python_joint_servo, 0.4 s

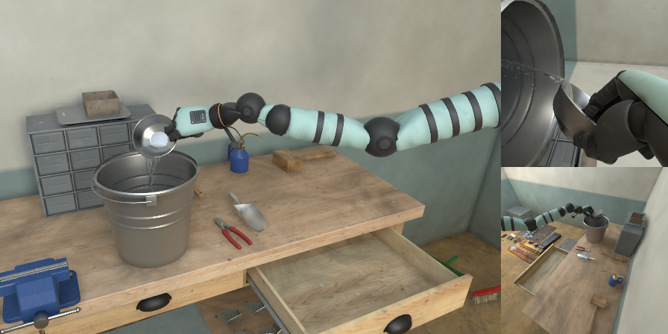R joints -59 60 45 10 -36 -63, 504 709 1220, 81 16 -57, -8 98 17, 0, tips 15 43 123, 21 56 124, 5 54 125, -12 43 55, -28 40 50. Torso joints 393. Base. Camera -517 1007 1646, 80 -41 -44, -44 -90 4
arm.servo_j([-1.029, 1.044, 0.793, 0.178, -0.622, -1.092])
arm.gripper.move(0.000)
arm.move_thumb(0.015, 0.043, 0.123)
arm.move_index(0.021, 0.056, 0.124)
arm.move_middle(0.005, 0.054, 0.125)
arm.move_ring(-0.012, 0.043, 0.055)
arm.move_little(-0.028, 0.040, 0.050)
torso.move(0.393)
base.move(0.000, 0.000, 0.000)

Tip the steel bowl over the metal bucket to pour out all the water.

arm.servo_j([-1.040, 1.081, 0.748, 0.188, -0.648, -1.402])
arm.move_thumb(0.020, 0.075, 0.105)
arm.move_index(0.019, 0.035, 0.113)
arm.move_middle(0.005, 0.033, 0.110)
arm.move_little(-0.028, 0.041, 0.050)
